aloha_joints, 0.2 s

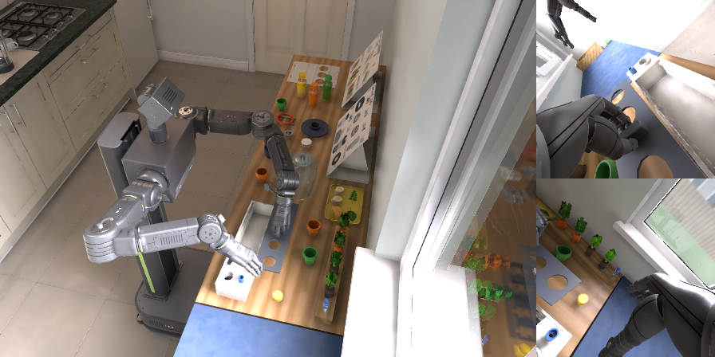R joints -1 112 9 118 -88 55 -143, 468 -363 1111, 0 0 -100, 100 0 0, 81, tips 13 -10 103, 18 89 104, 3 90 105, -11 90 102, -24 88 86. L joints 93 11 -98 76 114 -51 -35, 520 -104 981, 1 0 -100, 2 100 0, 9, tips 13 -29 104, 20 -50 105, 5 -50 105, -8 -35 48, -18 -34 43. Torso joints 719. Base. Camera 732 -1112 2306, -17 68 -71, 97 23 0
[1.617, 0.196, -1.705, 1.323, 1.988, -0.896, -0.607, 0.12, 0.013, -0.029, 0.104, 0.020, -0.050, 0.105, 0.005, -0.050, 0.105, -0.008, -0.035, 0.048, -0.018, -0.034, 0.043, -0.019, 1.956, 0.156, 2.063, -1.539, 0.955, -2.499, 1.00, 0.013, -0.010, 0.103, 0.018, 0.089, 0.104, 0.003, 0.090, 0.105, -0.011, 0.090, 0.102, -0.024, 0.088, 0.086, 0.719, 0.000, 0.000, 0.000]

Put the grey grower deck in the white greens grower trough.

[1.693, 0.269, -1.770, 1.607, 1.932, -0.794, -0.415, 0.00, 0.014, -0.042, 0.099, 0.018, -0.042, 0.102, 0.005, -0.044, 0.102, -0.008, -0.035, 0.048, -0.018, -0.034, 0.043, -0.017, 1.959, 0.161, 2.058, -1.529, 0.960, -2.504, 1.00, 0.013, -0.010, 0.103, 0.018, 0.089, 0.104, 0.003, 0.090, 0.105, -0.011, 0.090, 0.102, -0.024, 0.088, 0.086, 0.716, 0.000, 0.000, 0.000]
